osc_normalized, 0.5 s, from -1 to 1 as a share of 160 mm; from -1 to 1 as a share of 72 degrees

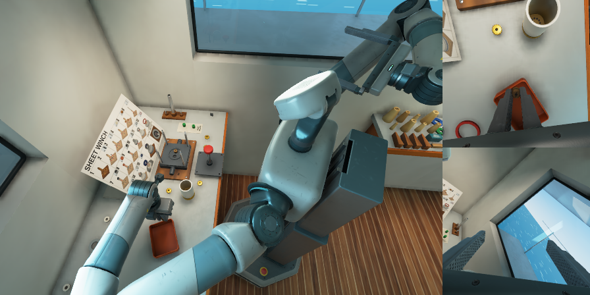R 56 -265 1406, 95 -29 -8, -17 -72 67, 128. L 416 305 912, 1 -1 -100, -93 -36 0, 16. Base. Camera 86 430 1783, 26 -50 -82, -89 -45 0

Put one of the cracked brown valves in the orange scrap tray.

[-0.007, 0.006, 0.001, 0.000, 0.000, 0.000, -1.00, -0.155, 0.299, -0.319, 0.000, 0.000, 0.000, 1.00, 0.000, 0.000, 0.000]
